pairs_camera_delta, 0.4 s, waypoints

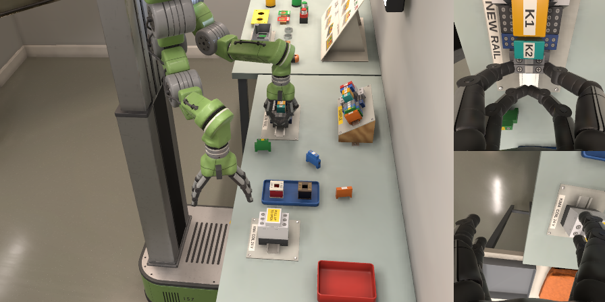R -13 119 1469, 7 78 62, 100 -7 -1, 126, tips 18 -74 147, 18 74 147, -18 74 147, -18 -74 147. L 184 -110 1894, 5 79 61, 99 5 -14, 32, tips 19 23 145, 18 -25 146, -18 -6 145, -18 3 145. Base. Camera 1142, -7 -79 -62

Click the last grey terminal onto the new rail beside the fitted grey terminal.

R: position x=+0 y=+0 z=+0 index index_x=+0 index_y=+0 index_z=+0 middle middle_x=+0 middle_y=+0 middle_z=+0 ring ring_x=+0 ring_y=+0 ring_z=+0 | L: position x=+0 y=-1 z=+1 rotation rx=+0.1 ry=+0.1 rz=-0.1 grip=+41 thumb thumb_x=+0 thumb_y=+21 thumb_z=+1 index index_x=+0 index_y=-18 index_z=+0 middle middle_x=+0 middle_y=+39 middle_z=-29 ring ring_x=+0 ring_y=-38 ring_z=-30 | base forward=+0 left=+0 turn_left=+0.0
